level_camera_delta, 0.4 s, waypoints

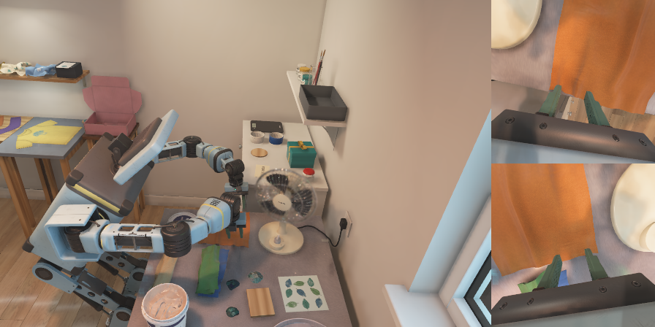R 18 1075 1162, 14 98 15, 99 -14 -3, 44. L 28 1076 1368, 13 98 -16, -99 13 4, 44. Base. Camera 1129, 3 52 86, 100 -6 0

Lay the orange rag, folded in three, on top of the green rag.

R489538504492500516500 L487538499509500515500 B500500500
